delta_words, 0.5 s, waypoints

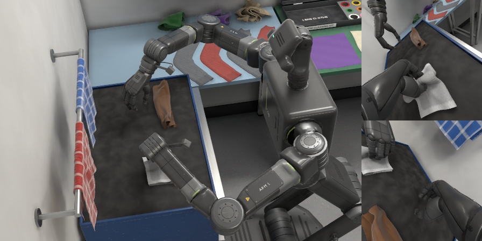R -234 1234 1288, -6 100 -6, -74 -8 -67, 33, tips 15 23 124, 21 70 125, 4 71 125, -13 71 122, -27 73 110. L -148 1283 1053, 0 100 0, 14 0 -99, 7, tips 15 -36 124, 21 -58 126, 4 -58 125, -13 -53 122, -28 -55 109. Base. Camera 2286, -4 72 70, 100 6 0

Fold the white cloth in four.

R right 0 close 1t500500500i500500500m500500500r500500500l500499500 L right 6 up 41 away 11 tipaway 0 close 7t501489497i500506497m500503499r500500500l500499500 B500501500
